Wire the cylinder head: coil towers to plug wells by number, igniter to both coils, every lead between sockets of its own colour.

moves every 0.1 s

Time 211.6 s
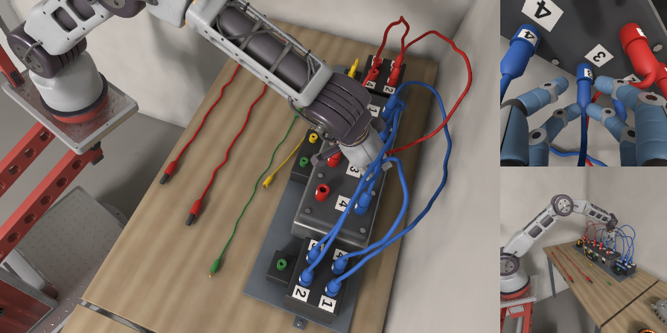C557 R563670360546587517464500593028t518476647i518520645m482510645r482490646e456589396

R499502501
R499502501
R499502501
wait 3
R500503501
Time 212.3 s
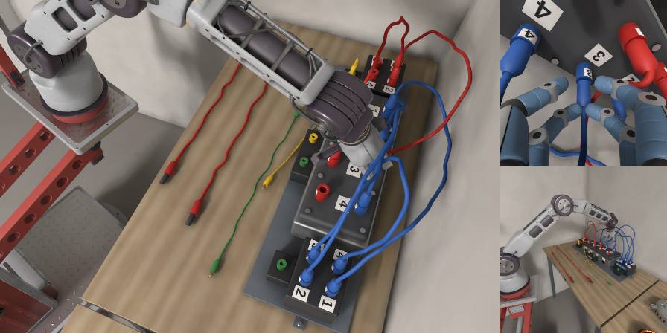C557 R563670360545588517464500593028t518476647i518520645m482509645r482490646e456589396

R500506501
R500509501
R499512501
R499515501
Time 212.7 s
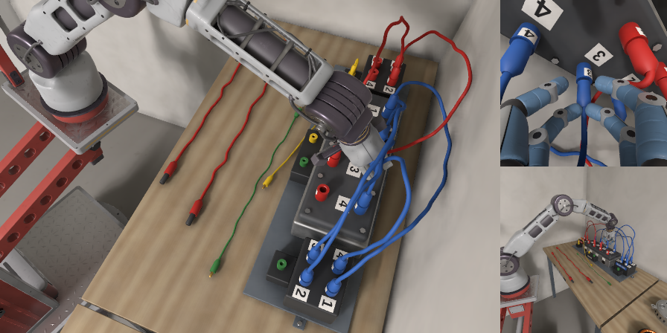C557 R563670360546587517464501593029t518476647i518521645m482509645r482490646e456589396

R499518501499500500500
R500520501
R500523502
R500524502
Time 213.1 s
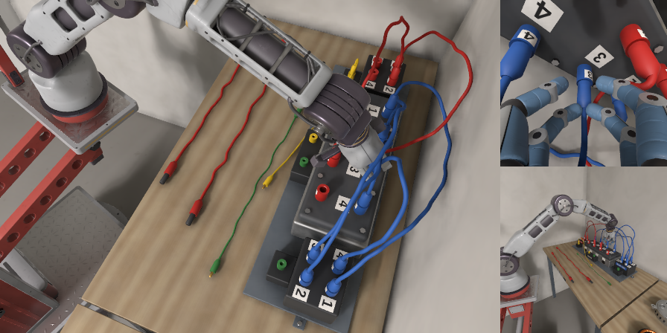C557 R563671359546587517464501593030t518476647i518522646m482510645r482490646e456589395

R500525502
R500523502
R500518502
R500511502
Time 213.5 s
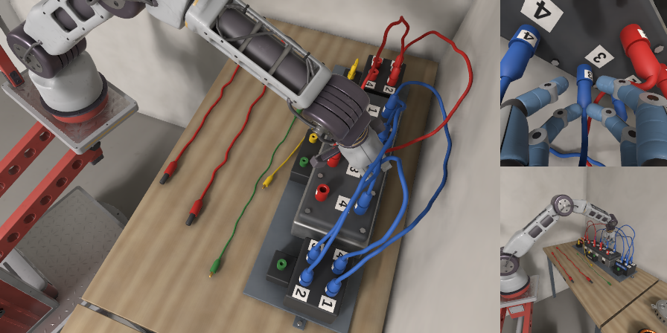C557 R563671359546587517464500593030t518476647i518523646m482510645r482491645e456589395

R500507502
R500504502
hold
R500504501
hold
